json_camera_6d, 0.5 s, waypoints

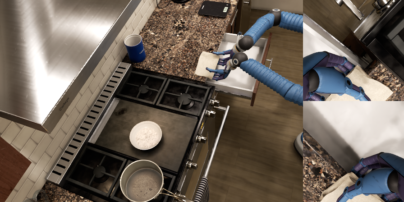R 426 -299 1874, -86 -2 51, 39 63 67, 40, tips 15 14 144, 23 69 142, 6 70 142, -11 68 138. L 370 -184 1804, -81 -9 58, -40 -62 -67, 49, tips 15 -10 144, 23 -72 142, 6 -77 142, -11 -72 137. Camera 2310, -17 -59 -79
{"right": {"position": [0.426, -0.299, 1.874], "rotation": [0.335, -0.776, 0.535, 0.387, 0.631, 0.672], "gripper": 0.040, "thumb": [0.015, 0.014, 0.144], "index": [0.023, 0.069, 0.142], "middle": [0.006, 0.070, 0.142], "ring": [-0.011, 0.068, 0.138]}, "left": {"position": [0.370, -0.184, 1.804], "rotation": [-0.424, 0.775, -0.468, -0.405, -0.625, -0.668], "gripper": 0.049, "thumb": [0.015, -0.010, 0.144], "index": [0.023, -0.072, 0.142], "middle": [0.006, -0.077, 0.142], "ring": [-0.011, -0.072, 0.137]}}

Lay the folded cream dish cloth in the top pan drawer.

{"right": {"position": [0.426, -0.298, 1.876], "rotation": [0.335, -0.776, 0.535, 0.387, 0.631, 0.672], "gripper": 0.030, "thumb": [0.015, 0.021, 0.144], "index": [0.023, 0.065, 0.141], "middle": [0.006, 0.066, 0.141], "ring": [-0.011, 0.065, 0.138]}, "left": {"position": [0.367, -0.185, 1.805], "rotation": [-0.425, 0.773, -0.471, -0.389, -0.626, -0.676], "gripper": 0.041, "thumb": [0.014, -0.015, 0.144], "index": [0.023, -0.067, 0.142], "middle": [0.006, -0.075, 0.142], "ring": [-0.011, -0.068, 0.137]}}
